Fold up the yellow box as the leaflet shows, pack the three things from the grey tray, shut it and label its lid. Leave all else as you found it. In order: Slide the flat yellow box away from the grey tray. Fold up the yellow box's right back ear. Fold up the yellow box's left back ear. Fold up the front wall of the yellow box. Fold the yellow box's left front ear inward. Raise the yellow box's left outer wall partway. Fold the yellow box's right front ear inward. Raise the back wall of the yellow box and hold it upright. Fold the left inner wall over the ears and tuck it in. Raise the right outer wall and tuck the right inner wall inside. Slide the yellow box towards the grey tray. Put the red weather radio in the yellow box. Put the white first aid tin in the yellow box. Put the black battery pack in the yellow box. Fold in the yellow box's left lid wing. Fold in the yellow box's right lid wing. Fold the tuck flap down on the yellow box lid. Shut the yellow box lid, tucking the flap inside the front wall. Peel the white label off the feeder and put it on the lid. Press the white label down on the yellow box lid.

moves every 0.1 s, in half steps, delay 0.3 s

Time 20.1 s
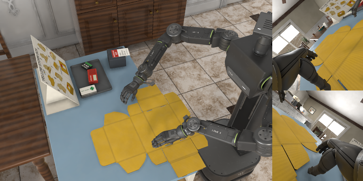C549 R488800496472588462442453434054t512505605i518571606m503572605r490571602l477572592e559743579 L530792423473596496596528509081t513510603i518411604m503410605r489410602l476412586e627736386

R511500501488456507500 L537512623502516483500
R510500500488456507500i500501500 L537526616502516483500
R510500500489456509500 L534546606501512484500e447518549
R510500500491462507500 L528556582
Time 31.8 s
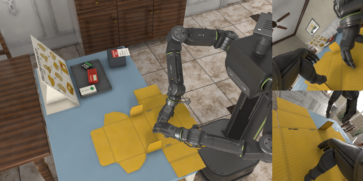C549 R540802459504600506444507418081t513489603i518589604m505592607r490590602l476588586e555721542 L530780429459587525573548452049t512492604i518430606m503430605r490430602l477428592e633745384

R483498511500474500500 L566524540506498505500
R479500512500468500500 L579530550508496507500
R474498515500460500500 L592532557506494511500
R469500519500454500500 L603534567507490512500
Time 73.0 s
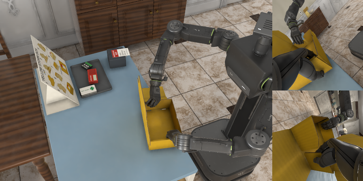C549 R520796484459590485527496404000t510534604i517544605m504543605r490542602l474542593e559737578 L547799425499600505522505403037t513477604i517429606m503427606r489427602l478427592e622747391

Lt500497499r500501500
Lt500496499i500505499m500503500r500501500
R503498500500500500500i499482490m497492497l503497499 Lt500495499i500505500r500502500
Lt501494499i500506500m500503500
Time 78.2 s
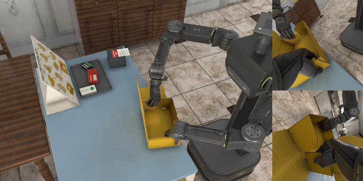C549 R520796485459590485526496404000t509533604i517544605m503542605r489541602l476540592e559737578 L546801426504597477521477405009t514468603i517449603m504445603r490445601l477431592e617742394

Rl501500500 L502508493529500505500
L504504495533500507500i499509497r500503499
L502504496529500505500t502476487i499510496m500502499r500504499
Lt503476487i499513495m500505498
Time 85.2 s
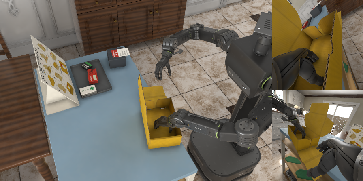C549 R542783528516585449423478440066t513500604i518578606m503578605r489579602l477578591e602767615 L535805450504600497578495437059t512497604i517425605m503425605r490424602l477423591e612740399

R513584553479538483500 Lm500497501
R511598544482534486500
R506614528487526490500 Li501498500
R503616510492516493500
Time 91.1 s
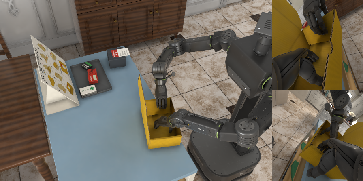C549 R536795488499600505508505400067t513500604i518579605m503579605r489579602l477578590e564766575 L536804450503600497578496437060t512497604i518425605m503424605r490424602l477423591e612740399

Rm501498500
hold
hold
Rm500499500
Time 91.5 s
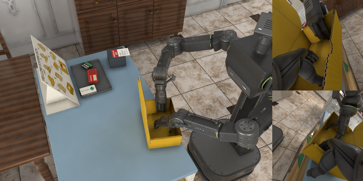C549 R535799488498597523508523403066t513500604i518578606m503579606r489579602l477578590e559760569 L536804450503600497578496437060t512497604i518425605m504424605r490424602l477423591e612740399

hold
Rt500506500i500502500m499500500r500494500l500495501
hold
Rt500506500r500494500l500495501
Rt500506500i500502500r500500501l500498499 Lm499491501
Rt500505500l499500499
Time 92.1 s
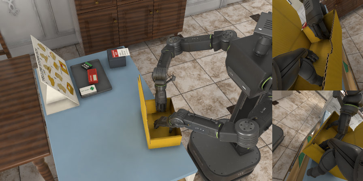C549 R535800488498597524508524403064t513502604i518579606m503579605r489577602l477575592e559759569 L536804450503600497578496437060t512497604i518425605m503424605r490424602l477423591e612740399

Rt500505500
Rt500505500i500501500r500501500l499497499
Rl500496500
Rt500504500i500501500l500495500
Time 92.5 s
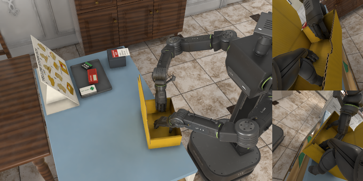C549 R535800488498597524508524403058t513509604i518581606m503579605r489577603l477571592e559759569 L536805450503600497578496437060t512497604i518425605m503424605r490424602l477423591e612740399

Ri500501500r500501500l500501500 Lm498491502
Rt499503500l500501500
Ri500501500
Rt500502500
Rt500502500r500501500
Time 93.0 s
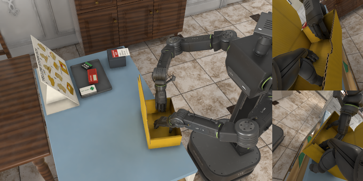C549 R535800488498597524508524403054t513514604i518583606m503579605r489578603l477569592e559759569 L536805450503600497578496437060t512497604i518425605m503424605r490424602l477423591e612740399

Rt500502500i500501500
Rt500502500 Lm499491501
Rt500502500
Ri500501500r500501500
Rt500502500
Rt500501500i500499500l500509499
Rt500504499i499497501m500498500
Rt500504499m500497500l500506499
Ri500499500
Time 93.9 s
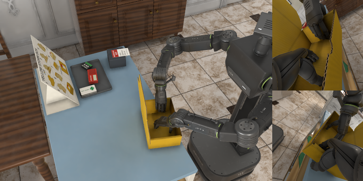C549 R535800488498597524508524403051t513519604i518586605m503579605r489580603l477570591e559759569 L536805450503600497578496437060t512497604i518425605m503424605r490424602l477423591e612740399

hold
Rt500501500
Rt500501500m500496500
Rt500501500i500499500
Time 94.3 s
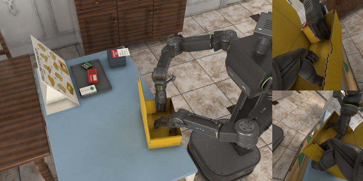C549 R535800488498597524508524403045t513523603i517582606m503579605r489580603l477579590e559759569 L536805450503600497578496437060t512497604i518425605m503424605r490424602l477423591e612740399

Rt500501500
hold
Rt500501500 Lm500491502
hold
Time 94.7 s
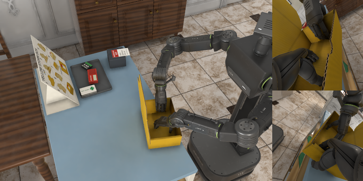C549 R535800488498597524508524403043t513524603i518580606m503578605r489580603l477579590e559759569 L536805450503600497578496437060t512497604i518425605m503424605r490424602l477423591e612740399

Rm500496500
Lm499491502
Rt500501500i500499500
hold
hold
hold
Rm500496500
hold
Lm499491501
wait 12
R500500503493500501500
R498498507482500499500e508494529 Lm498491501
R497496510472500499500
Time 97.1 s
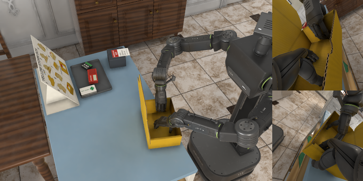C549 R535800488498597524508524403040t513526603i518579606m503577605r489580603l477579590e559759569 L536804450503600497578496437060t512497604i518425605m504424605r490424602l477423591e612740399

R495496514466500499500
R497496512462500497500
R496496511462500497500 Lm499491502
R496500508
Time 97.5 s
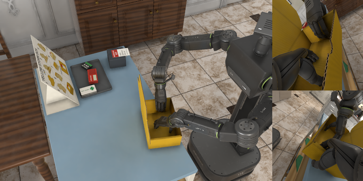C549 R535799489498599513508514401040t513526603i518579606m503577605r489580603l477579590e560759572 L536805450503600497578496437060t512497604i518425605m503424605r490424602l477423591e612739399

R497506502500500500500t500501500i500499500
R498508497521500501500t500502499m500496500
R498510491532502503500t500503499i500498500l500499500
R498514491535502503500t500504499i500498500m500496500e473472455
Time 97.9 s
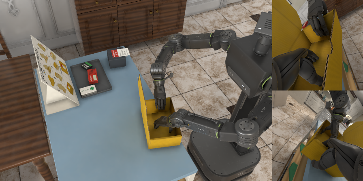C549 R535799490500600495508495400040t513526603i518579606m503577605r489580603l477579590e564762580 L536804450503600497578496437060t512497604i518425605m503424605r490424602l477423591e612739399

R500514490537500502500t500505499i500497500m500496500r500499500l500496501e472464454
R501512494532500503500m500496500e475464458
Rt500503499i500498500m500495500l500497501e486478475
R500504503506500501500t500497501i500501500m500497500 Lm499491501
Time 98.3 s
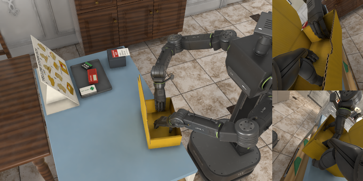C549 R535801489499599512508513401034t513529602i518577606m503575605r489580603l477577591e561760575 L536804450503600497578496437060t512497604i518425605m503424605r490424602l477423591e612739399

R499504506489500499500
R498502507480500497500
R499502508476500498500
R499498508473500498500
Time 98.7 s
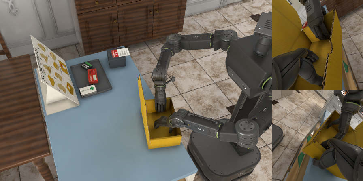C549 R535801489498598521508521403034t513530603i518577606m503575605r489579603l477574592e558755571 L536804450503600497578496437060t512497604i518425605m503424605r490424602l477423591e612740399

R500496510468500497500
R499494508468500497500m500496500
hold
Rt500501500i500499500m500496500 Lm499492502
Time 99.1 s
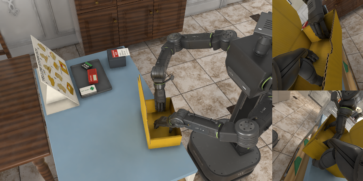C549 R535801489499600508508509401035t513529603i518577606m503575605r489579603l477574592e560757575 L536805450503600497578496437060t512497604i518425605m503424605r490424602l477423591e612740399

Rt500502499i500498500
Rt500504499m500496500
Rt500504499i500497500m500495500
Rt500504499i500497500r500499500l500499500
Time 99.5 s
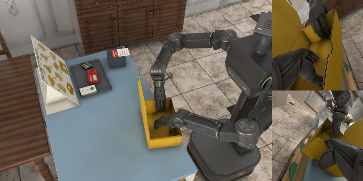C549 R535801489500600497508497400033t513529603i518576606m503574605r489579603l477574592e563760580 L536804450503600497578496437060t512497604i518425605m503424605r490424602l477423591e612740399

Rt500504498i500497500m500495499
Rt500505498i500496500m500494499
R500498503t501505498i500496500m500494499r500499500l500499500 Lm499491501
R500494503496500501500t501505499i500495500m500494499r500498500
R499490506493500501500t501505498i500495500m500493499
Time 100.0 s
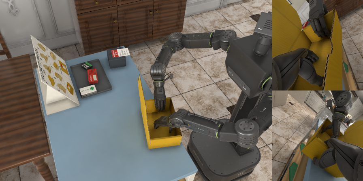C549 R535801489500600497508497400027t513534601i518574606m503574606r489578603l477573592e563760580 L535804450503600497578496437060t512497604i518425605m503424605r490424602l477423591e612740399

R499488506492500499500t501506498i500494500m500492499r500498500l500499500
R499490506496500498500t501508497i500493500m500491499r500498500
R500498500510500500500t501509497i500492500r500498500
R502504496524500502500t501510495i500492499m501491498r500497500l500499500
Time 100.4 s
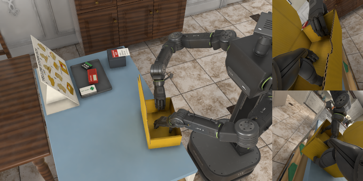C549 R535800490500600494508494401023t514537601i518572606m503572605r489577603l477572592e563760581 L535805450503600497578496437060t512497604i518425605m503424605r490424602l477423591e612740399

R501508492532500503500t501512494i500491499m501490498r500497500 Lm499493502
R501512492537502502500t502514493i500490499r500497500
R501516492538502503500t502516492m500490499r500496500l500499500 Lm499494502
R501520494535500503500t502519490i499490499
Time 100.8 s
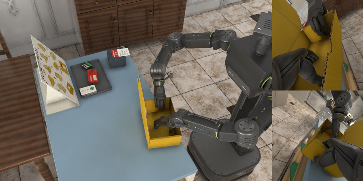C549 R534799490500600501508501400021t513537601i518571606m503571605r489574602l477570592e563759580 L535805451503600497578495437061t512497604i518424605m503423605r490424602l477423591e612740399

R500522497526500500500t503521489r500496499 L502514499m499495502
R500520500512500499500i500489499m500489499r500496499l499499500 Lm499496502
R499520506496500498500t503524487i500489499r500495500
R499518508486500498500 Lm500497501
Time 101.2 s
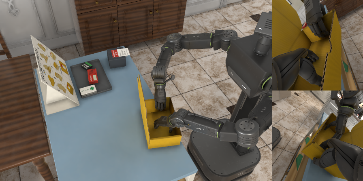C549 R535799489497598519507519402023t513534602i517569605m503570604r489570602l477569592e559756572 L536804450503600497578496437061t512497604i518425605m503422605r490424602l477423591e612740399

R499516508480500497500t504525486i500489499r500495500l500498500
R499514508478500497500 Lm500498501
R500510510472500496500e520512543
R499508508472500496500
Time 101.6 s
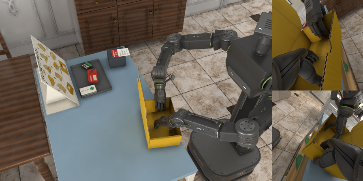C549 R535800489498599515508515401022t513534602i517568605m503569604r489569602l477568592e559756572 L536804450503600497578496437061t512497604i518425605m503422605r490424602l477423591e612740399

R501506504480500497500t503521489i500488499m501489498 Lm500498502
Rt503518491r501494499
Lm500498502
Rr501494499
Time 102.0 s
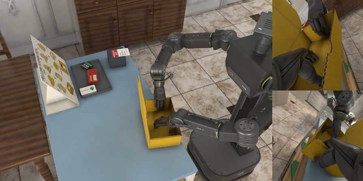C549 R534800490500600499508499400017t513538600i518567605m503568605r489568602l477567592e562758579 L535805451503600497578496437060t512497604i518425605m503423605r490424602l477423591e612740399

Rt502519491i499488498m500490498r500495499l500498500
hold
Rr500495499
Ri500491498l500498500 Lm500498502
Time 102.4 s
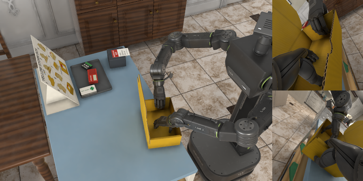C549 R534800490500600497508497400013t514539600i518564605m504565605r490565602l477567592e563759580 L535804451503600497578496437060t512497604i518425605m503424605r490424602l477423591e612740399

R502504496498500501500r500496500
R500500497496502501500
R502496499493502501500
R502492499492500499500r500498500
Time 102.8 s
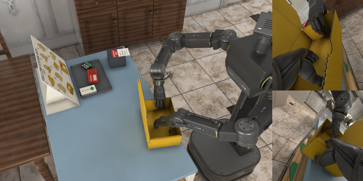C549 R534800490500600497508497400009t513540600i517561605m504562605r490563601l477564592e563759580 L535804451503600497578495437060t512497604i518425605m503424605r490424602l477423591e612740399

R502492499494500499500t503520490i500491498m500491498r500496499l500498500
R501496494507500499500i500491498 Lm500499502
R501502492521502501500t503521489i500490498m500491497r500496499
R501506489531502504500t503522488m500492497l501498500
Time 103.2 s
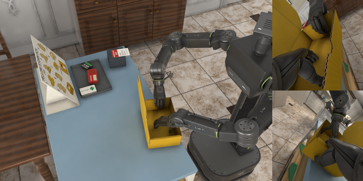C549 R534800490500600494509494401008t513540601i517560605m504561605r489562602l477564592e564759581 L535804451503600497578496437060t512497604i518425605m504424605r490424602l477423591e612740399

R500510487535502503500m500492497r500497500l500498500
R502514486538502503500t503522488i500491498
R500518487535502503500t503523487i500492498l500498500e478478452
Rt503524486m500493498l500498500 Lm501499501
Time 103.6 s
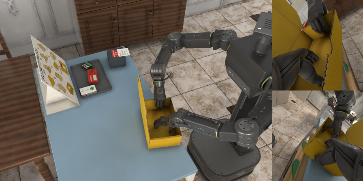C549 R534800490499600506508506401004t513541602i518558604m503558604r489560601l477562592e562758578 L535804451503600497578495437060t512497604i518425605m503424605r490424602l477423591e612739399

R501518494510500500500t504526484r500497500
R500516497496500498500l500498500
R500514500485500497500r500497499
R501514502478500497500r500498500
